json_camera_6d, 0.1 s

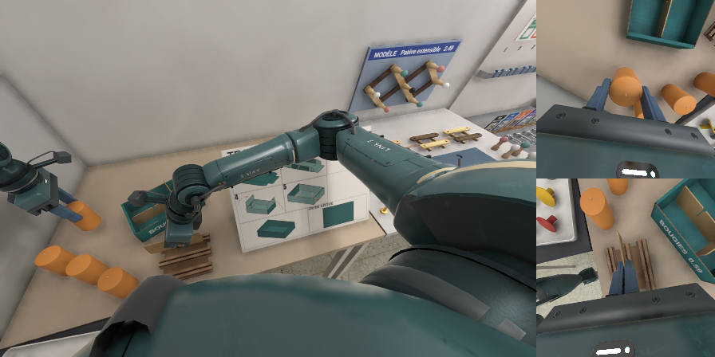R -239 156 483, -46 69 55, -27 -71 66, 1. L -527 85 533, 10 61 78, 61 58 -53, 51. Base. Head -28 47. Camera 1417, 0 -68 -73
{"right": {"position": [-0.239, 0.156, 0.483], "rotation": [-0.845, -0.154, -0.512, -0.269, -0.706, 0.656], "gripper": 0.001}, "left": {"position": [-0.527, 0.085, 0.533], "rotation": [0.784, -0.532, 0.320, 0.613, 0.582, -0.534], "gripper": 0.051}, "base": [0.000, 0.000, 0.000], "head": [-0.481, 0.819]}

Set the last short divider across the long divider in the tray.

{"right": {"position": [-0.244, 0.133, 0.469], "rotation": [-0.861, -0.166, -0.481, -0.235, -0.709, 0.665], "gripper": 0.000}, "left": {"position": [-0.503, 0.061, 0.521], "rotation": [0.904, -0.392, 0.172, 0.412, 0.686, -0.600], "gripper": 0.042}, "base": [0.000, 0.000, 0.000], "head": [-0.481, 0.819]}
